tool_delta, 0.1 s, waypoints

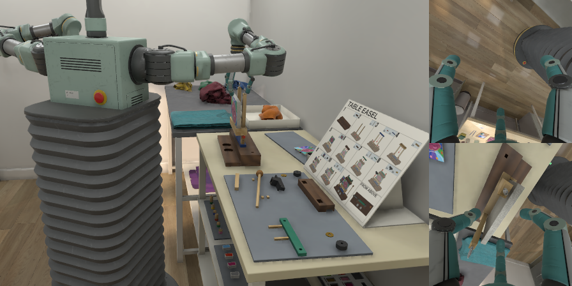R 96 295 1507, 0 100 2, -100 0 -8, 78, tips 0 -47 147, 40 23 147, -40 24 147. L -608 290 1609, 0 100 -1, 94 0 -33, 142, tips 0 82 146, 72 -41 146, -72 -41 146. Base. Camera 571, 1 33 94, 100 -2 0

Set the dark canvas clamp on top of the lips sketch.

R529475447495495506504t500499500i502501500m498501500 L500499500500500499500t500500501i500500500m500500500 B500500500
